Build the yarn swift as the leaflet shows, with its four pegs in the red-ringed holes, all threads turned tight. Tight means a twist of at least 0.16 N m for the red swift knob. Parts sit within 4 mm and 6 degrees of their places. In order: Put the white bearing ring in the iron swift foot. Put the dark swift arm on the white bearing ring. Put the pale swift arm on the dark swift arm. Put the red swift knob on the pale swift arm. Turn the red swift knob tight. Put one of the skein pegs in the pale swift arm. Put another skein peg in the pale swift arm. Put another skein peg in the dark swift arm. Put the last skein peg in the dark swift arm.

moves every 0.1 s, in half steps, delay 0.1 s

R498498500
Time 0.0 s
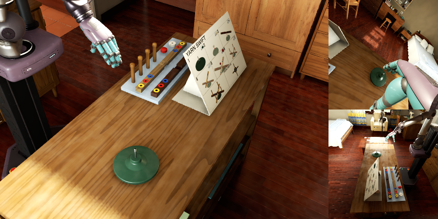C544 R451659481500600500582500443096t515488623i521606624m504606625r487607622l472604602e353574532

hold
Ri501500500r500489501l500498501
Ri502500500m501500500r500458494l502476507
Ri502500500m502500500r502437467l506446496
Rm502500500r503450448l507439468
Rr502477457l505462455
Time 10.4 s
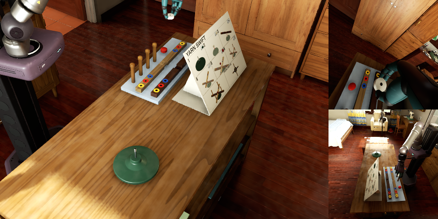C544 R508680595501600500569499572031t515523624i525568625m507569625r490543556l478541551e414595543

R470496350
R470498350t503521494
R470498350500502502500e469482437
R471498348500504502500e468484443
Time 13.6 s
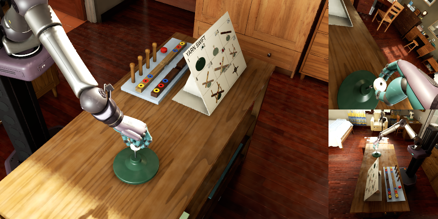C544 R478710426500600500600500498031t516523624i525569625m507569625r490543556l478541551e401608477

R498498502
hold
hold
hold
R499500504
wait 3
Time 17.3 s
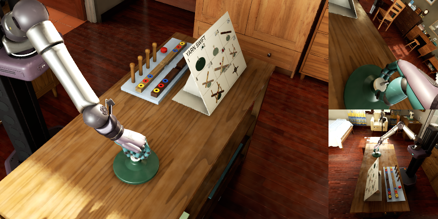C544 R477728429500600500600500498031t516523624i524569625m506569625r490543556l478541551e401617470

Rt499469499i500531499m499526501r496539564l500511550
Ri497526496m498529499r495565552l494550551
Rt499480496i497512496m499519499r496557524l491565527
Rm499512499r502528501l494547503
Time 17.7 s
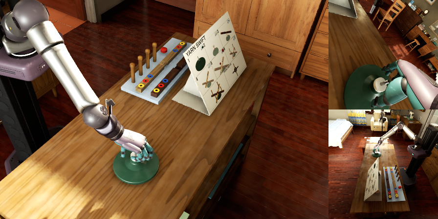C544 R477728429500600500600500498084t516497625i523598627m505595626r486573621l478551602e401617470

Rr502513498l498521494
Rt500499500l500509496
R498494502t500505502i500498500m500495500r501497499l500487504
R498474502t500512502i500491500m500488500r500490499l500487505
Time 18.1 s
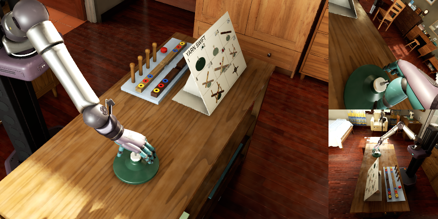C544 R477728429500600500600500498096t515488623i521601626m504606626r487605622l472601604e401617470

R498446502t500512501r500490499l500495503
R500414502t500512500i500495499m500489500r500489500l500492501
R498392502t500509500i500493499m500488500r500487500l500487501
R499378504t500511500i500491500m500488500r500488500e494438554
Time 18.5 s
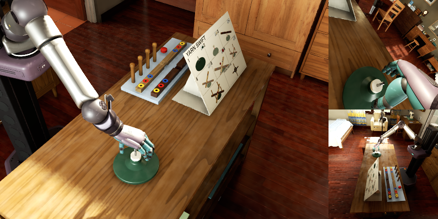C544 R477721429500600500600500498076t515501625i521592626m504594626r488593621l472590609e400613473

R500372508t500511500i500491500m500488500r500488500l500496500
R503370517t500510500i500490500m500489500r500495500l501499500
R504370521500502500500t500508500i500491500m500495500r500495500
R506370532500504500500t500503500m500496500r500496500
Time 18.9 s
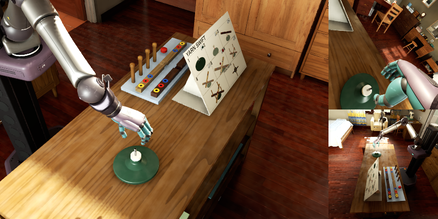C544 R477700430501600500600499498050t515514625i521581626m504578626r488578622l472578610e398602482

R510374543500506500500t500499500i500498500m500499500r500497500
R516380562500506500500t500504499i500496499m500497499
R521388580502508502500t500502500i500500499m500499500
R526406599502510500500t500502500
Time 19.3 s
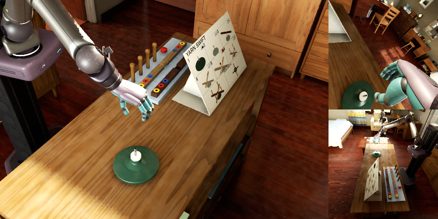C544 R479678436501600499600499495042t515517625i521574626m504575625r488575622l473577610e395592493

R530426618500512500500
R534452631500514500500
R538472642500514500500
R539488646500514500500
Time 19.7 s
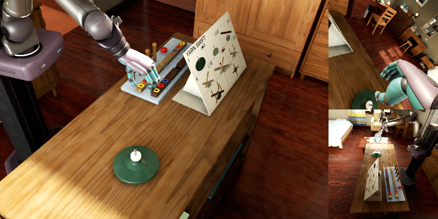C544 R484664455500600500599500488040t515519625i521575625m504574626r488575622l473577610e391584508

R540496648500514500500
R540498648500516500500
R540498648500516500500
R540498648500516500500
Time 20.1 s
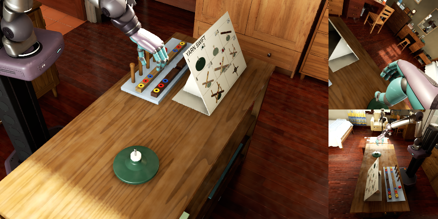C544 R492663480500600500598500480040t515519625i521575625m504574626r488575622l473577610e390581521

R538498648500516500500e511502580
R538498648502516498500e515506582
R538498648502516498500e518512583
R540500648500516500500e521516581
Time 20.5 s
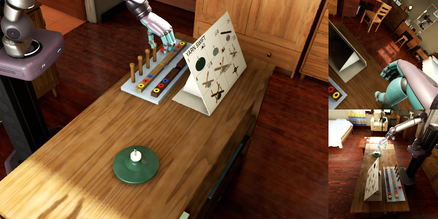C544 R498663502500600499596500472040t515519625i521575625m504574626r488575622l473577610e391581534

R538502648500516500500e525522580
R539512646500516500500
R536524639500514498500
R534544629500514498500
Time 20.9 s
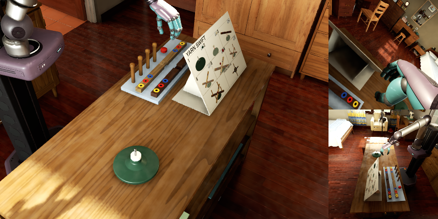C544 R506664531500600500592500462040t515519625i521575625m504574626r488575622l473577610e395584548

R530562616500512500500
R526580599500512500500
R520594583
R514606564502506498500
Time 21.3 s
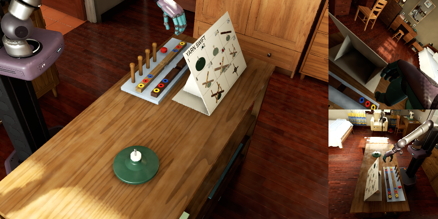C544 R512673552500600499589500455040t515519625i521575625m504574626r488575622l473577610e402592562

R511612547502504498500
R506614532
R504612521500502500500
R500596510500502500500
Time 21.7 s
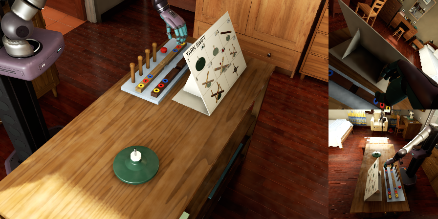C544 R515692562500600500588500452040t515519625i521575625m504574626r488575622l473577610e408602571

R499576504
R498544500
hold
hold
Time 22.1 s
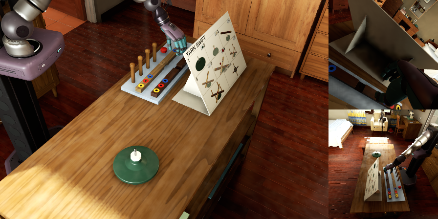C544 R515707563500600500587500451040t515519625i521575625m504574626r488575622l473577610e413609575

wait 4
R496498497
hold
hold
R498498498
hold
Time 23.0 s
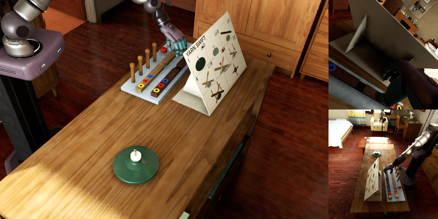C544 R515707563500600500587500451040t515519625i521575625m504574626r488575622l473577610e413609575

hold
R498518498
R498538498
R498560498
R498568498
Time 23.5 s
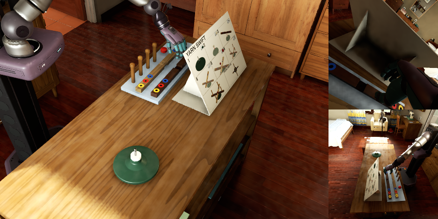C544 R515711563500600500587500451040t515519625i521575625m504574626r488575622l473577610e414611576

R498570498
R498570498
R498570498
R498570500
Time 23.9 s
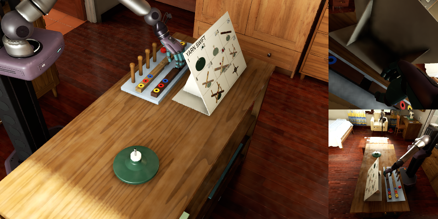C544 R515724563500600500587500451040t515519625i521575625m504574626r488575622l473577610e418618578

R496564499
R496556499
R496536497
hold
